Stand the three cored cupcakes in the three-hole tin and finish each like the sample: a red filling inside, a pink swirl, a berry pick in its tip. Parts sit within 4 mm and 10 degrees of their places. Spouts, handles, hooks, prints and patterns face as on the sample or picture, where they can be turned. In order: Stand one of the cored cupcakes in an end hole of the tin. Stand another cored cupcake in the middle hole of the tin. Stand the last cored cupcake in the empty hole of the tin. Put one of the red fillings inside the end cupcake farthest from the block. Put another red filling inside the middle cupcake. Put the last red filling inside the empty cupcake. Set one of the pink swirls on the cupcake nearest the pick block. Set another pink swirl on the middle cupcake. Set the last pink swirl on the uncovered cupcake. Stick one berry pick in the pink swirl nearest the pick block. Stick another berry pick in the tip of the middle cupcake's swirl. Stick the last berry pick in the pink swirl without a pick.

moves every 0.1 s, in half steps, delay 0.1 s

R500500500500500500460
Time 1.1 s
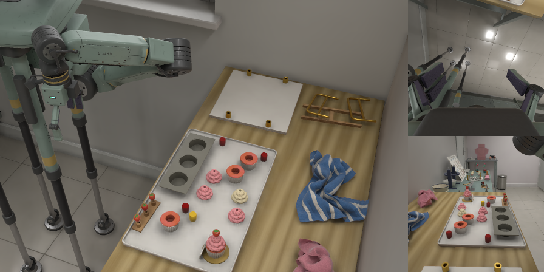C543 R412720498500600500485500401120e482696541

R505502497500500500460
R512504493500500500460
R535510481500498500460
R560518468500498500460e518514530
R584526456500496500466e520512544
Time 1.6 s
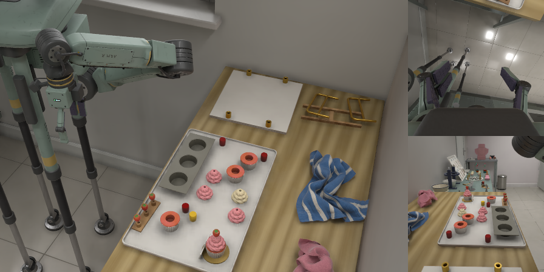C543 R416721496500600500486500401096e483697542

R593530455500492500500e521514542
R597534450500490500500e516506543
R597536450498490499500e513508533
R598538450499488498500
R596540452498486499500
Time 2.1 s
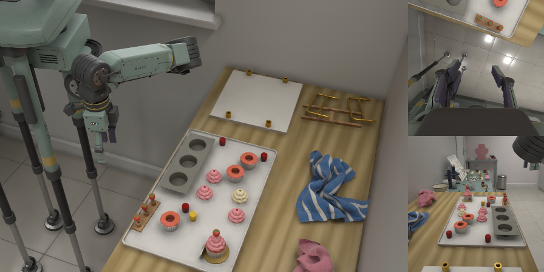C543 R440730483499600500493500400067e488700552

R592544450498486499500e510524503
R592548450499486498500e503502511
R592554452499486498500e501502504
R589556454499484498500
R582566456498486499500
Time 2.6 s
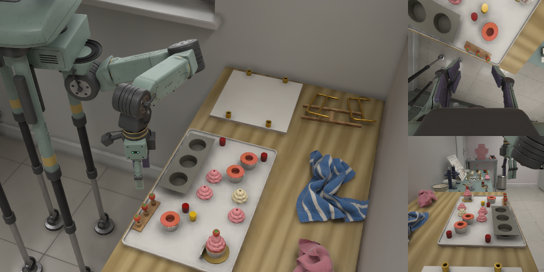C543 R463742471499600501505501400067e490704553

R575574458498486499500
R562580467498488499500
R545582476499492498500
R525568487499496498500
R509544492
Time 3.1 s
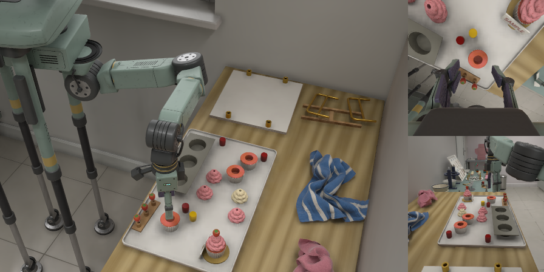C543 R479761462500600500515500401067e493714550

R501520496
hold
hold
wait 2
R500508500
R500516500
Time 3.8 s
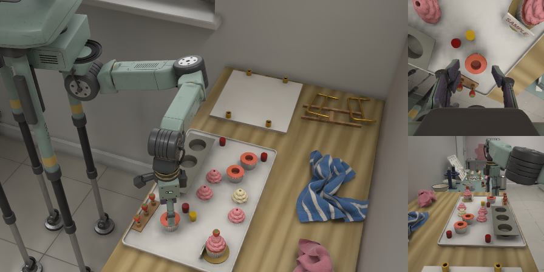C543 R480765461500600500515500401067e493717550

R499524502
R500526500500498500492
R500522500
R500516500
hold
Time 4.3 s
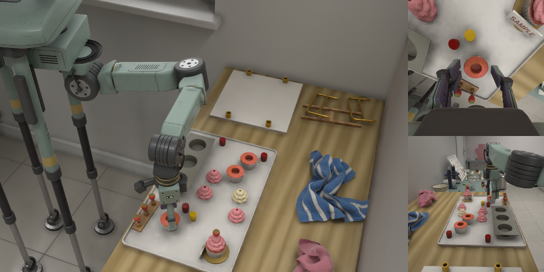C543 R480771461500600500516500401060e494719550

hold
R500500500
R500500500500500500491
hold
hold
hold
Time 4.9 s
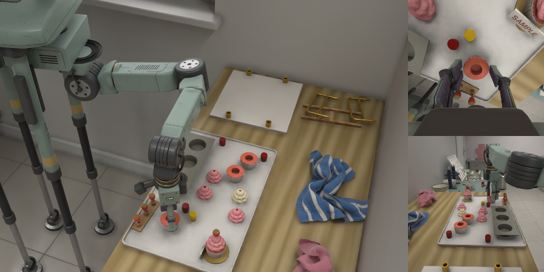C543 R480772461500600500516500401055e494720550

hold
hold
hold
hold
hold
hold
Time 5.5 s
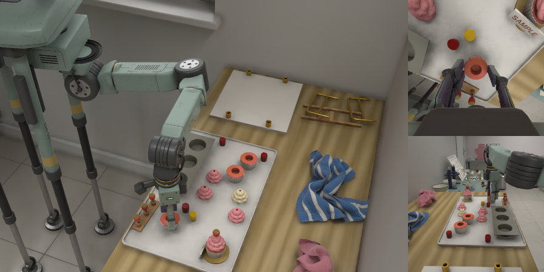C543 R480771461500600500516500401050e494720550

hold
R500492500
R501480504
R503458526500498500500
R505444552500496500500
R507448580500492500500
R510464599502488501500
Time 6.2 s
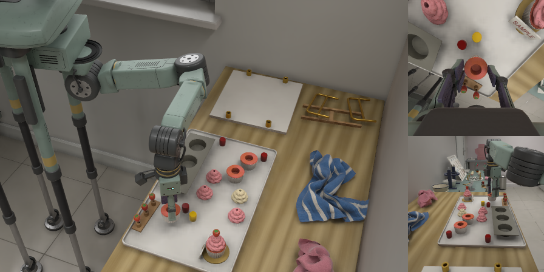C543 R480764466500600500518500402050e494716555

R511482610502488501500
R511492610502488501500
R508506605502488501500
R507516588501490502500
R505520554501494502500
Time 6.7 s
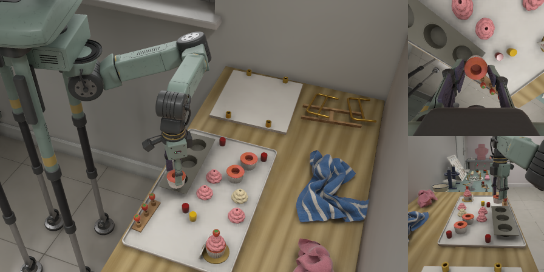C543 R483760493501600500528500404050e495714581

R503518524
hold
R500504500
R500502500
hold
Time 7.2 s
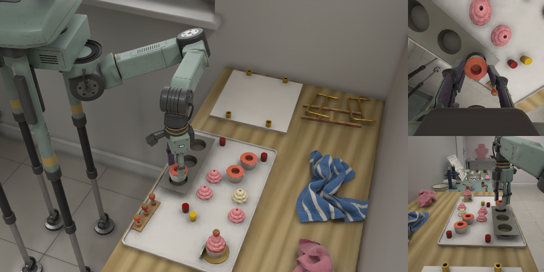C543 R484763500500600500530500405050e495717588

hold
hold
R500504500
R498510499
R498520501
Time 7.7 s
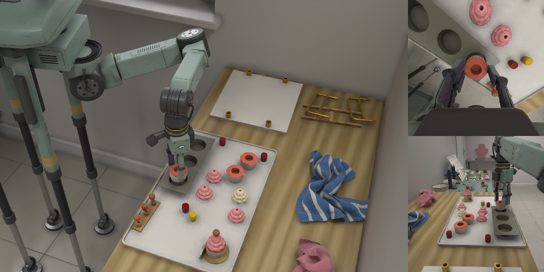C543 R484764500500600500530501405050e495717588

R498526501
R500528500
R502524501
R500518500
R500510500
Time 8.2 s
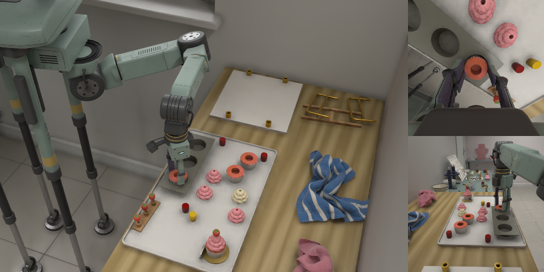C543 R484770500500600501530501405050e495720589

hold
hold
R500500500
hold
R500500500498500499511
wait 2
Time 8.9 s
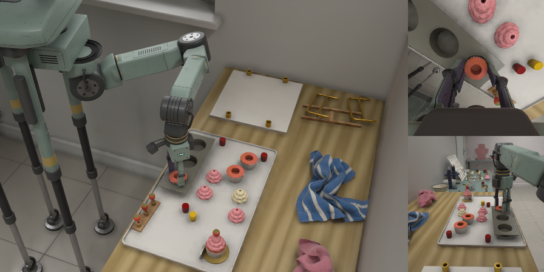C543 R484771500500600500530500405050e496720589

hold
hold
R500492500
R502482501500500500506
R516470503500498500500
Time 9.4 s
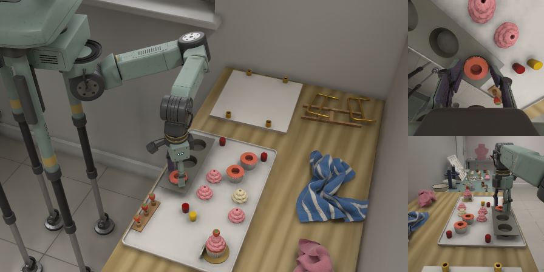C543 R484770500500600500530500405061e495720589

R534464506500496500500
R562468510500494500500
R588476514500492500500
R602488516500490500500
R605496519501488498500
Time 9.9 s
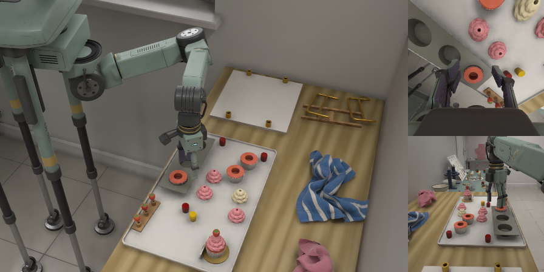C543 R495763502500600499534500406067e495717591

R605502519501488498500
R600508515501490498500
R590516514500492500500
R574522512501492498500
R546520507
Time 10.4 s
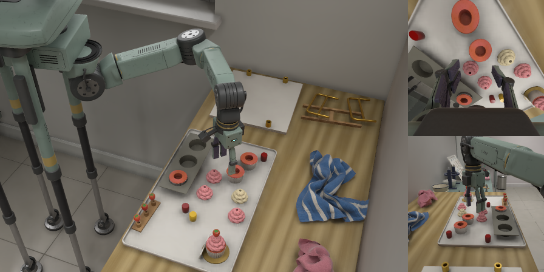C543 R521764506499600500543500409067e495719591

R518516501
R504510499
hold
hold
hold
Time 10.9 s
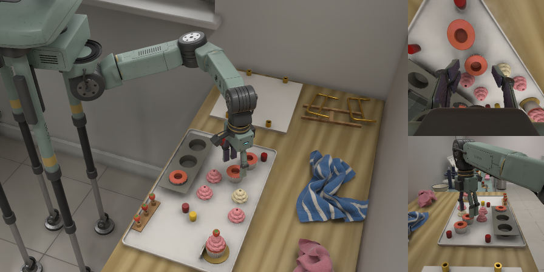C543 R527767506500600500544500410067e495721590

hold
R500506500
R500512500
R500518500
R500520500500500500492
R500516500
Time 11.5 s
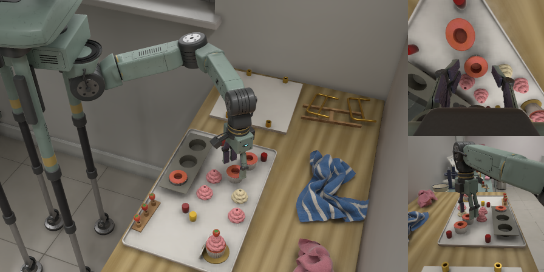C543 R527770507500600500544500410067e496722590

R500510500
R500506500
hold
hold
R501498498500500500491
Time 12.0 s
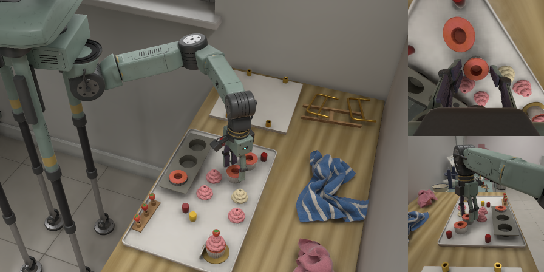C543 R527772507500600500544500410059e496723590

hold
hold
hold
hold
hold
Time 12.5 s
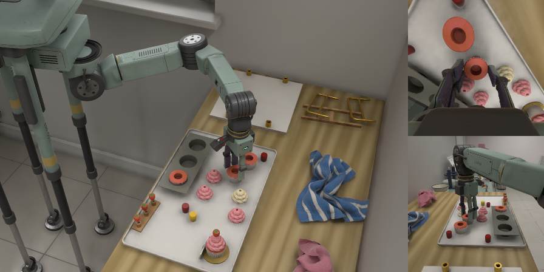C543 R527772506500600500544500410050e496723590

R499490502
R495476503
R481450507
R461434511500502500500e486456519
R433438522500506500500e479446535
R407456531499508502500e474454551
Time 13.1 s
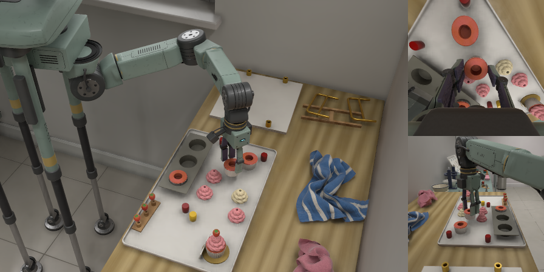C543 R524763508500600500544500410050e494718592

R393482535499510502500
R389500536499510502500
R397518532501508502500
R413528526501508502500
R445528517
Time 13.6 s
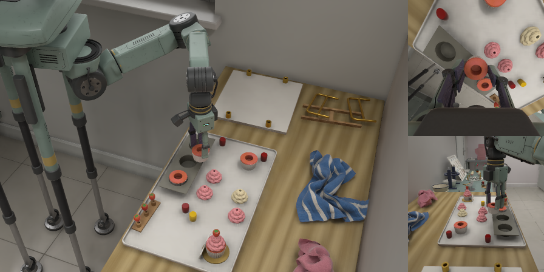C543 R499759516501600500537499407050e489712605

R475522507
R493514502
hold
hold
R500500500
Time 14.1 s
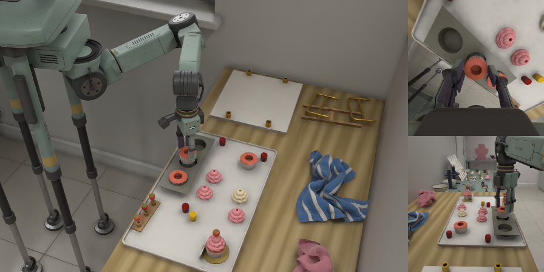C543 R491763519500600500535500406050e488714608

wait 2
R500506500
R500512500
R500520500
R500524500
R500526500
